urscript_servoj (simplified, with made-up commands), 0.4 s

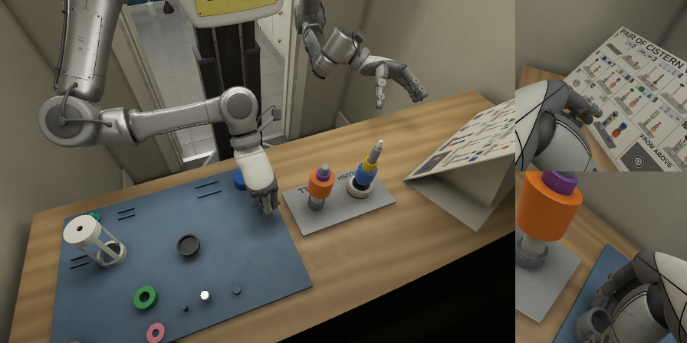R joints 38 37 -75 121 8 -88 87, 518 -80 46, 0 0 -100, 100 0 0, 27, tips 15 29 134, 26 72 135, 6 73 135, -11 44 68. L joints -32 18 -20 132 -54 -60 141, 399 361 133, 89 -6 -46, -7 -100 0, 104, tips 9 10 133, 25 -112 135, 6 -113 135, -11 -113 131. Torso joints 786. Base. Camera 845 -191 600, -59 18 -79, 33 94 -3
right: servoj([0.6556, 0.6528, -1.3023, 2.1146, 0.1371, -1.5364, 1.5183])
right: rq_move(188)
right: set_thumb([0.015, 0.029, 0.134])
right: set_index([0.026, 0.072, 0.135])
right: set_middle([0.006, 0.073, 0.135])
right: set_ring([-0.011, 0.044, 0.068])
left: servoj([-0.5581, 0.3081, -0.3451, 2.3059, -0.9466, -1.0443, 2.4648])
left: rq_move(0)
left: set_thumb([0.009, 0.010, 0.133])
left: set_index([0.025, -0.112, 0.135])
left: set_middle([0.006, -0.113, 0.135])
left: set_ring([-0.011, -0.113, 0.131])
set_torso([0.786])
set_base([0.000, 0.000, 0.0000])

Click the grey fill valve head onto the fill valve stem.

right: servoj([0.7345, 0.6358, -1.2549, 2.1968, 0.2328, -1.6583, 1.5153])
right: rq_move(224)
right: set_thumb([0.017, 0.052, 0.127])
right: set_index([0.024, 0.060, 0.133])
right: set_middle([0.006, 0.062, 0.132])
right: set_ring([-0.011, 0.045, 0.063])
left: servoj([-0.5578, 0.3086, -0.3448, 2.3074, -0.9450, -1.0454, 2.4635])
left: set_middle([0.007, -0.113, 0.135])
set_base([0.000, 0.000, 0.0003])
